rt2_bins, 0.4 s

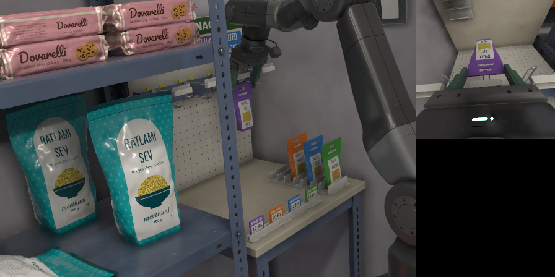R 715 26 298, 36 14 -92, -35 94 1, 84. Base. Camera -539 658 547, 89 -36 -27, -40 -91 -10

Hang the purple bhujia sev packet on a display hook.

0 151 136 124 128 128 128 65 128 128 128
